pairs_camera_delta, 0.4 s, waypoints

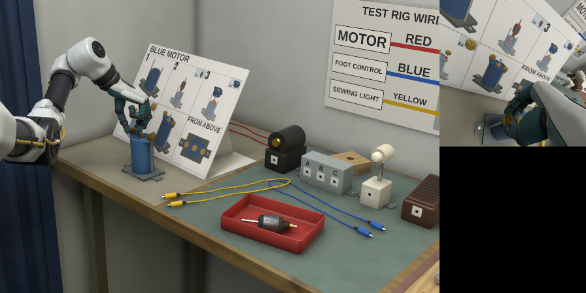R -223 -50 1441, -2 93 38, 93 -12 35, 10, tips 12 33 125, 24 59 126, 6 58 125, -9 40 60, -21 39 55. Base. Camera 1477, 2 -93 -38

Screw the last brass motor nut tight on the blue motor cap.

position x=+0 y=-1 z=+1 rotation rx=+0.0 ry=+0.2 rz=-0.1 grip=-10 thumb thumb_x=+1 thumb_y=+2 thumb_z=+0 index index_x=+0 index_y=-1 index_z=+0 middle middle_x=+0 middle_y=-1 middle_z=-1 ring ring_x=-1 ring_y=+0 ring_z=+0 little little_x=+0 little_y=+0 little_z=-1 | base forward=+0 left=+0 turn_left=+0.0
